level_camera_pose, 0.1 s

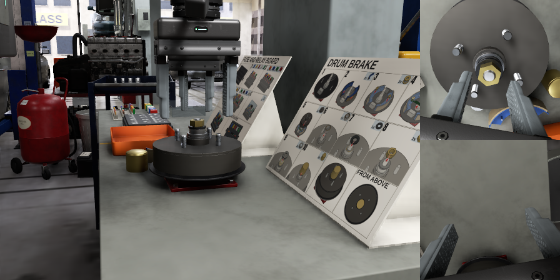R -19 77 575, 0 100 0, -96 0 -26, 80. L -28 109 870, 0 100 0, -96 0 26, 42. Camera 274, 0 21 98, 100 0 0
R495519394500600500404500474080 L493527467500600500404500526042

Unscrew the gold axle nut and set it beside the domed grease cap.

L493529467500600500404500526042
